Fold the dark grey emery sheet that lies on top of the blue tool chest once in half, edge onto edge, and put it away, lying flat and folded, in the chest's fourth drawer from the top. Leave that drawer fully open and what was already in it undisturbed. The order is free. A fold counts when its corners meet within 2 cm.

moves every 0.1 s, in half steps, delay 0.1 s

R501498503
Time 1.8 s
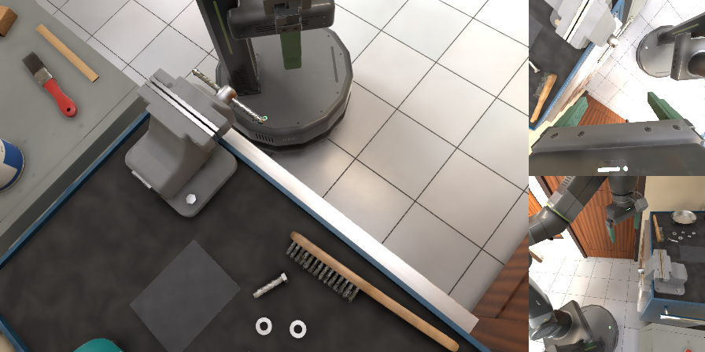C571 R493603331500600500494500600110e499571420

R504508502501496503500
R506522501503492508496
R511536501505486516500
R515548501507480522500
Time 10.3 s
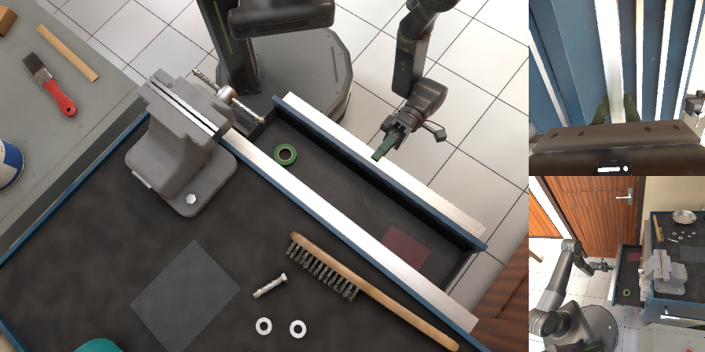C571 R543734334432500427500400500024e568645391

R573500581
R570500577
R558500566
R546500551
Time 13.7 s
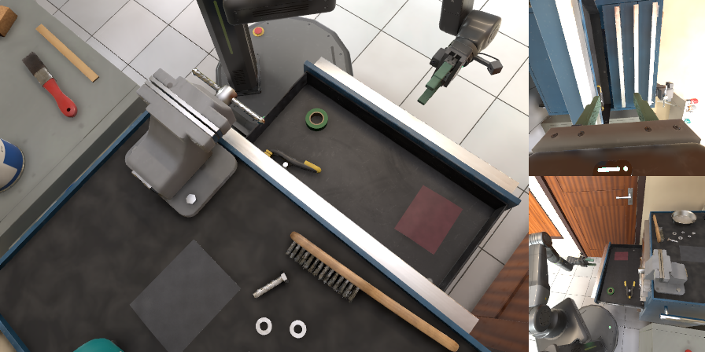C571 R570713364433500426500400500060e590626422

R499460502e500462500
R499460502e500462500
R497462501e500464500
R497464501e500466500
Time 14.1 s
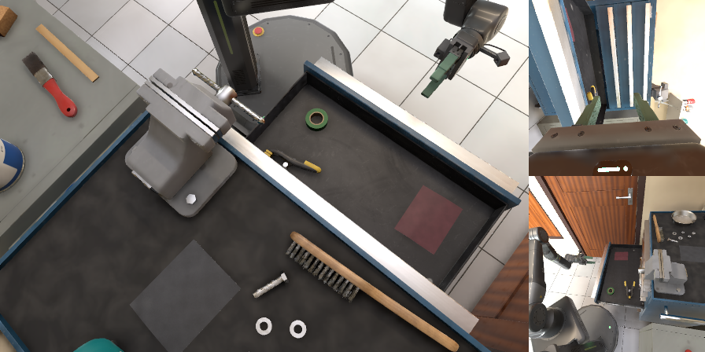C571 R570706365433500426500400500060e590618422

R499464502e500466500
R499464502e500466500
R499466502e500468500
R497476501e503476499
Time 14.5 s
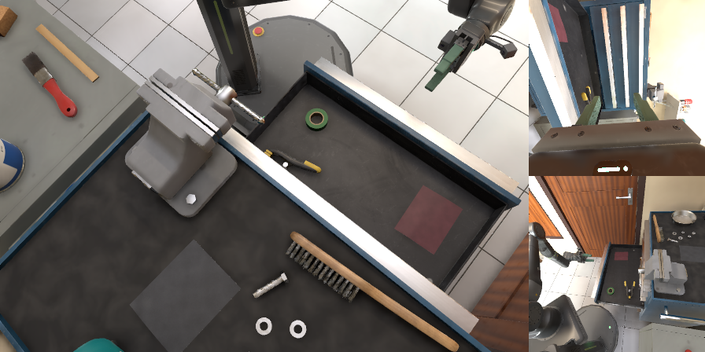C571 R570699364433500426500400500060e590611422

R497488501
hold
R499498502
hold
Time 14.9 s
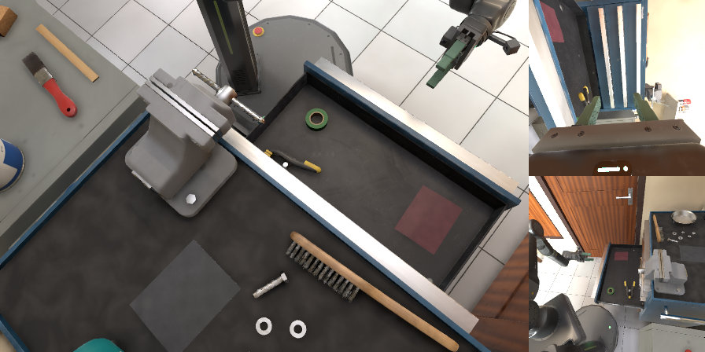C571 R570697364433500426500400500060e590610422

hold
R486482488499502493500
R470464471496506486507
R455450456495510479500
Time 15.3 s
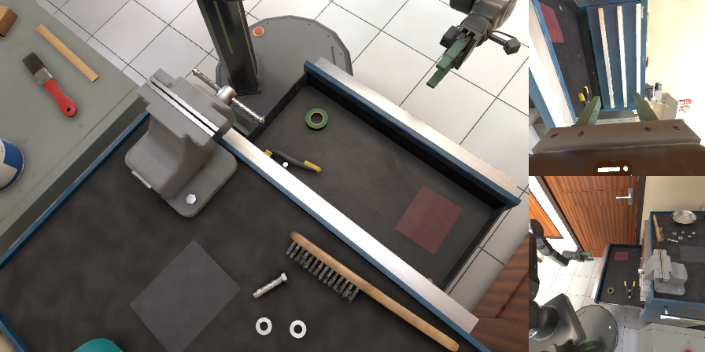C571 R568694363432502427497400500060e587605419

R446442447494514477511
R440436442493514474500
R440436442494514472504
R440436442494514472500
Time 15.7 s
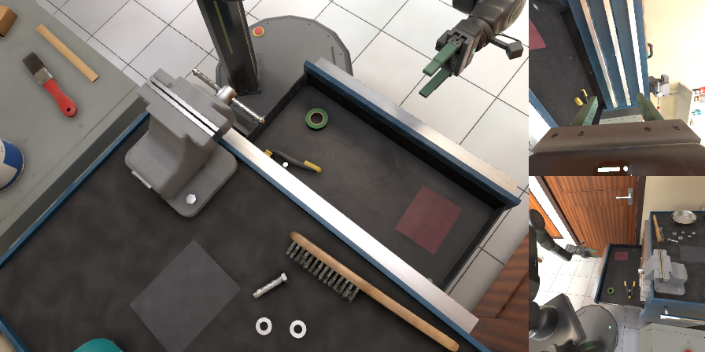C571 R557682351426512433479402506075e575588409

R441436440493514474505
R441436440493514474500
R441436440492516473504
R441438440493516471500
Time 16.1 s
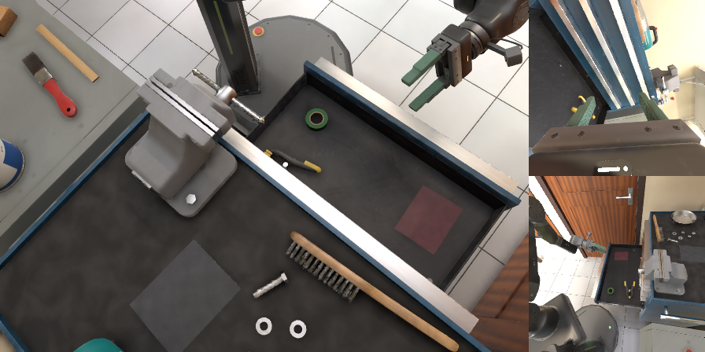C571 R544669337423524441461409514084e559573403

R441438440494514472504
R441436440493514474500
R443436441493514474505
R444438439493514474500
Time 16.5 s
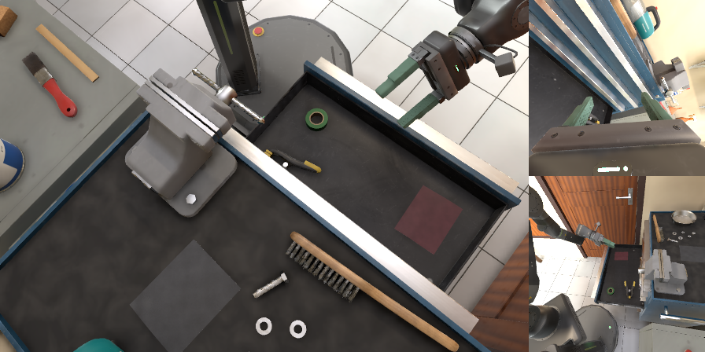C571 R530654322423539449444421525093e543561401

R443438441493514471504
R443438441493514471500
R443438441493514474504
R440444437493514474500
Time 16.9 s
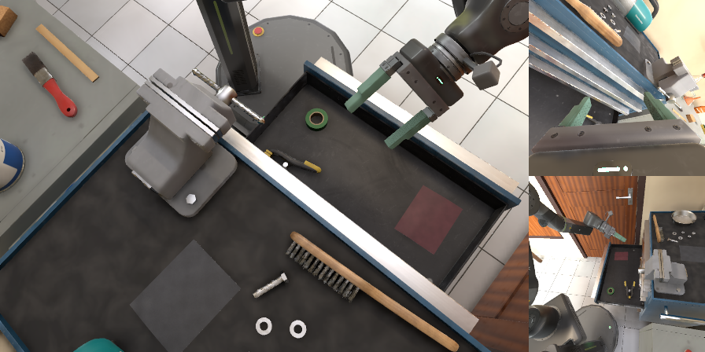C571 R519642310427551455433434534101e531554400

R437448435492514473500
R432454435493514471500
R430462436494514472506
R428470435493514474500
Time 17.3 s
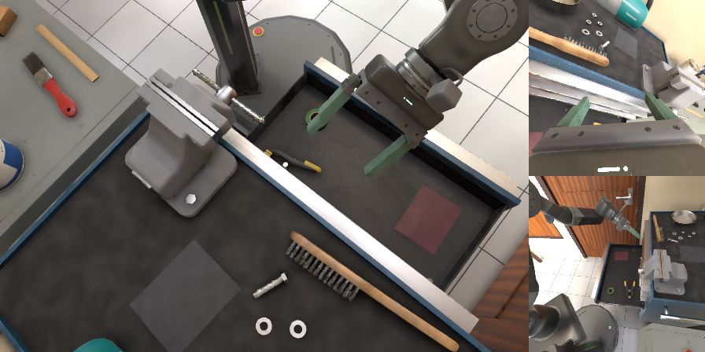C571 R503631294435565460425453546107e520553397

R425478436492514473503
R423484437493514471500
R420490438493514474500
R420500438493514474500
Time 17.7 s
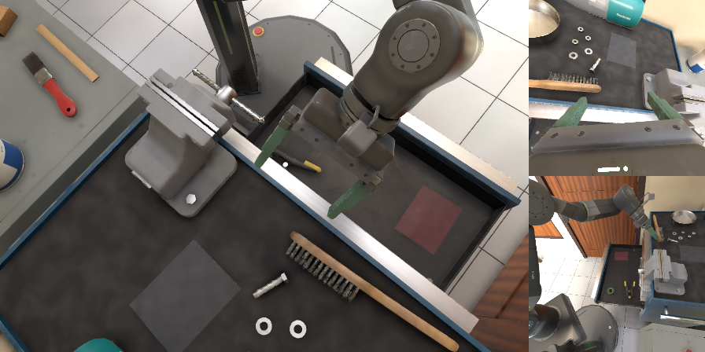C571 R486628280446575463422472556110e510557389

R420506438493514474500
R416512440494514477500
R417520443493512478500
R421524447493510478500
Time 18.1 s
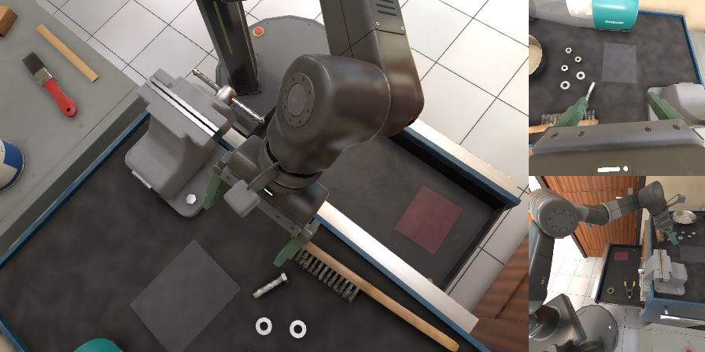C571 R468631266457583465425489565110e500569378

R428524453494510481500
R444520464496508486500
R463514476497506489500
R483504489
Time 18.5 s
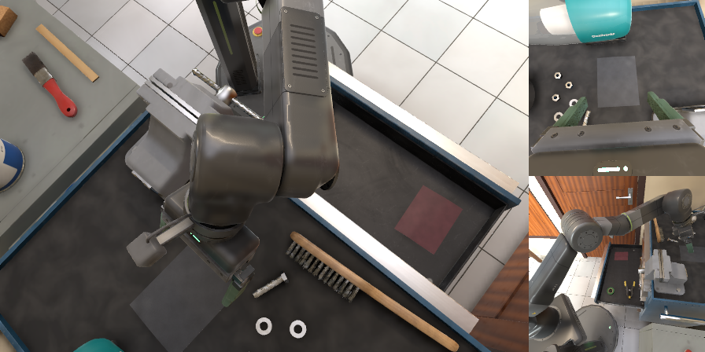C571 R455636257465587465429499570110e492582369

hold
hold
hold
hold
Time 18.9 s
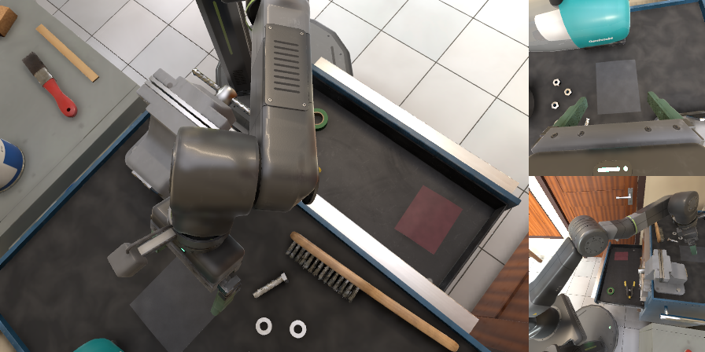C571 R455636257465587464429500570110e492583369

hold
R503498504
R504498505
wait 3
R495518497
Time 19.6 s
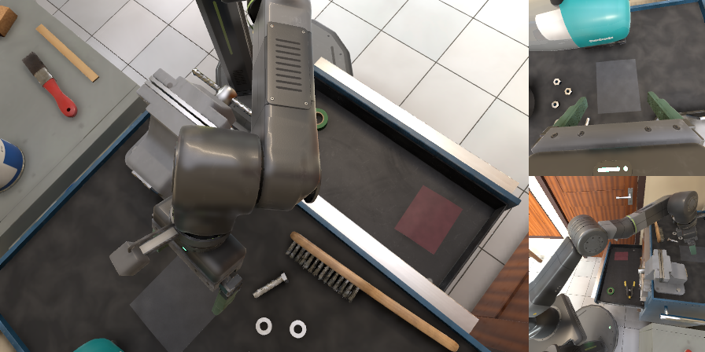C571 R455636257465587464429500570110e492582369

R486536493
R481550488
R480550487
R484546492
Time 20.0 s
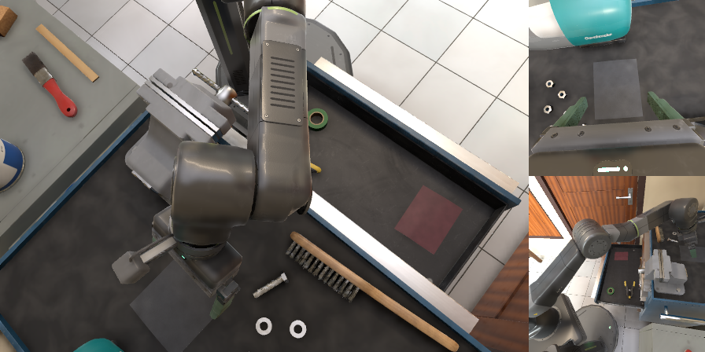C571 R451646254465587465429500570110e490590365

R491536495
R498526499
R501520503
hold
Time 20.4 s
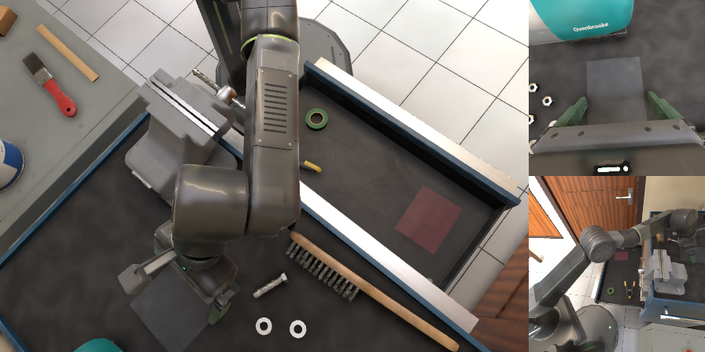C571 R450651253465587464429501570110e489592364

hold
R503510504501500498460
R503510504501500498460
R503510504503500499460
hold
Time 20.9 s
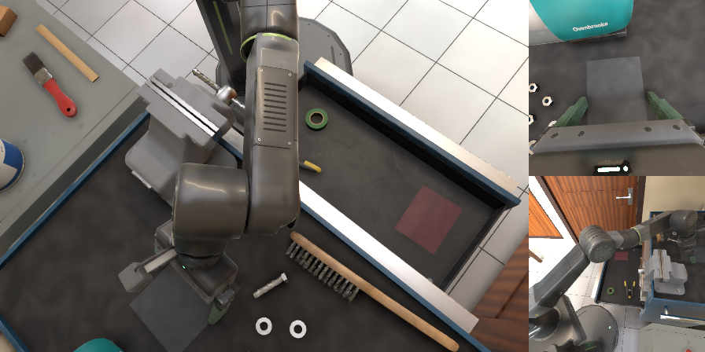C571 R450651253465586464429501570108e489592364

R503510504500500500460
R501510503502500501490
R499512506504500502495
hold
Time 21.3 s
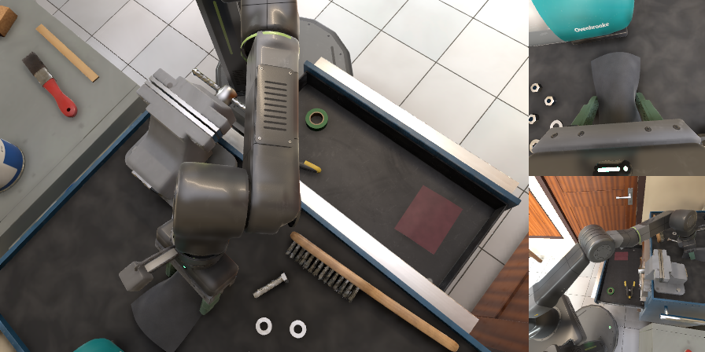C571 R450651253466586463429502570069e489592365

hold
hold
hold
hold
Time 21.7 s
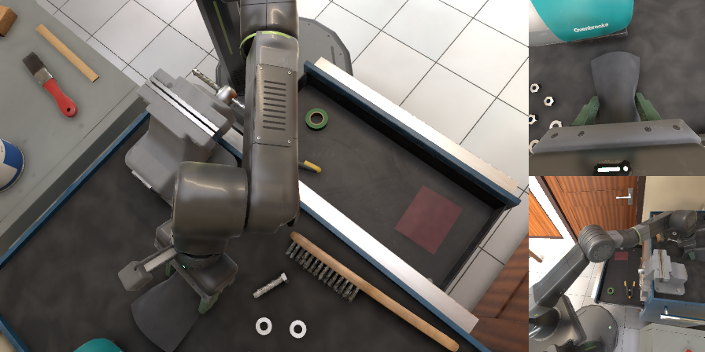C571 R450651253466586462429502570066e489592365

hold
R500506504
R500500504505500503490
R499500506505500503490
R502502505504500502490
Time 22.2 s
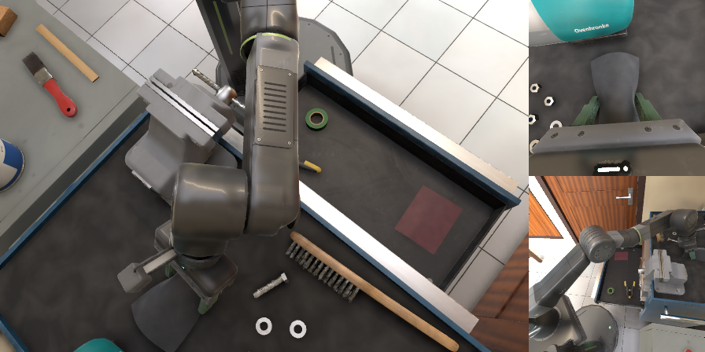C571 R450651253465587464429501570066e489593364

hold
R502502505502500501490
R500504504502500501490
R500504504502500501490
